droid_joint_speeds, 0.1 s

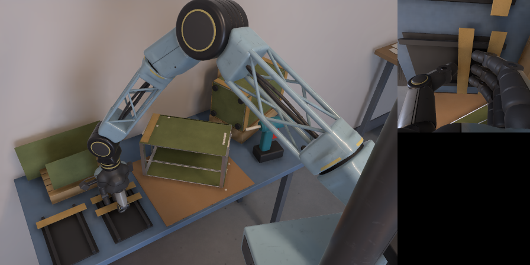R joints -34 59 19 93 -31 34 50, 537 525 30, 0 -1 -100, 94 35 0, 27, tips 0 -25 176, 30 24 178, 0 25 178, -30 23 178. Torso joints 572. Base. Camera -243 426 986, 74 -16 -65, -19 -98 3

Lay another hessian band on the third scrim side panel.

[0.00, 0.00, 0.00, 0.00, 0.00, 0.00, 0.00, 0.88, 0.000, -0.013, 0.000, 0.000, -0.015, 0.001, 0.000, -0.014, 0.001, 0.000, -0.016, 0.000, 0.000, 0.000, 0.000, 0.00]
